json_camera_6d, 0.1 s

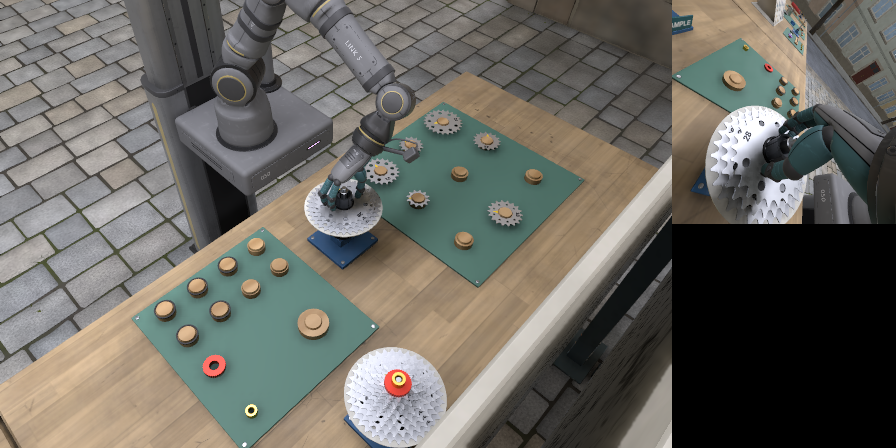R 18 -49 1034, -2 66 75, -87 36 -34, 48, tips 12 9 105, 18 70 106, 3 70 106. Base. Camera 892, 1 -64 -77
{"arm": {"position": [0.018, -0.049, 1.034], "rotation": [0.498, 0.660, -0.562, -0.867, 0.362, -0.343], "gripper": 0.048, "thumb": [0.012, 0.009, 0.105], "index": [0.018, 0.070, 0.106], "middle": [0.003, 0.070, 0.106]}, "base": [0.000, 0.000, 0.000]}

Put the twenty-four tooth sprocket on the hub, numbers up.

{"arm": {"position": [0.018, -0.057, 1.026], "rotation": [0.502, 0.659, -0.560, -0.865, 0.369, -0.341], "gripper": 0.048, "thumb": [0.012, 0.010, 0.105], "index": [0.018, 0.069, 0.106], "middle": [0.003, 0.069, 0.106]}, "base": [0.000, 0.000, 0.000]}
